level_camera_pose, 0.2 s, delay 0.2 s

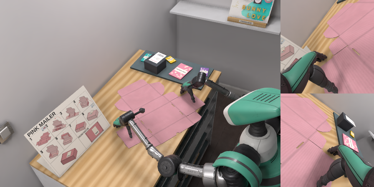R 197 1296 1313, 5 100 -6, -56 7 83, 96, tips 15 -12 123, 21 106 124, 4 107 125, -13 107 122, -28 104 102. L -196 1295 1061, 4 100 -7, 54 -9 -84, 96, tips 15 12 123, 21 -106 124, 4 -106 125, -13 -107 122, -28 -104 102. Base. Camera 2173, -6 69 72, 100 8 0
R549824578505600494444507583096t500500500i500500500m500500500r500500500l500500500 L451824515504600493554491416096t500500500i500500500m500500500r500500500l500500500 B500500500

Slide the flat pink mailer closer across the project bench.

R551824576506600492444510582096m500500502 L453824511505599491555490417096
